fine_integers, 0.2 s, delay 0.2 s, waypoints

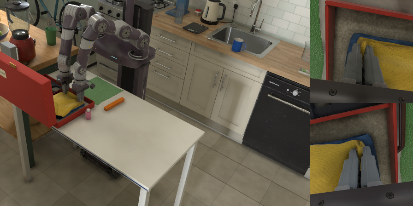R 444 -59 858, -1 -1 -100, -100 0 1, 8. L 441 69 857, -1 0 -100, 100 0 -1, 7. Base. Camera 1572 1293 2048, -70 -43 -58, -59 80 12
44439,-5922,85807,22119,-22096,-94,777,44117,6937,85656,-22204,-22168,78,709,0,0,0

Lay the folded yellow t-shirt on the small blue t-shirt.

44497,-5983,85386,22105,-22094,-161,627,44236,7032,85264,-22201,-22165,87,403,45,-12,0
